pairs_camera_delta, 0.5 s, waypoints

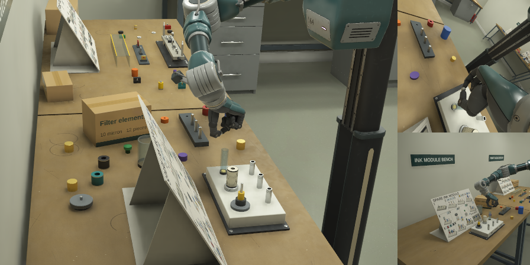R 61 10 1565, -4 90 44, 63 -32 70, 1, tips 17 34 106, 19 57 107, 6 45 64, -10 41 57, -22 41 52. Base. Camera 803, 5 -90 -43

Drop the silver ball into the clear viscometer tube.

position x=+10 y=+23 z=-35 rotation rx=-0.7 ry=+3.2 rz=+1.8 grip=-1 thumb thumb_x=+0 thumb_y=+3 thumb_z=-1 index index_x=+1 index_y=-4 index_z=-2 middle middle_x=+0 middle_y=+0 middle_z=+0 ring ring_x=+0 ring_y=+0 ring_z=+0 little little_x=+1 little_y=-1 little_z=+1
